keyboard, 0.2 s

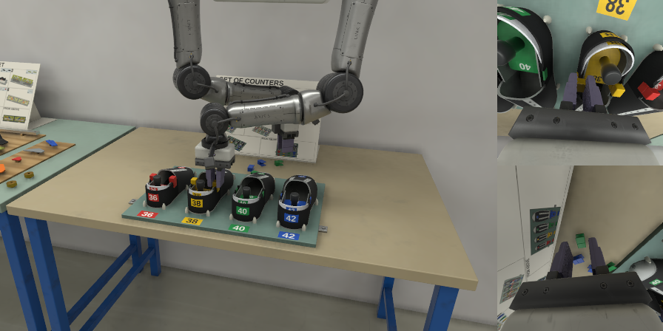R 136 470 1266, 1 100 0, 30 0 -96, 29. L -81 453 948, 1 100 0, -97 1 23, 14. Base. Camera 538, 1 39 92, 100 -2 0

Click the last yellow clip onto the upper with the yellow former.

L> f4 x14
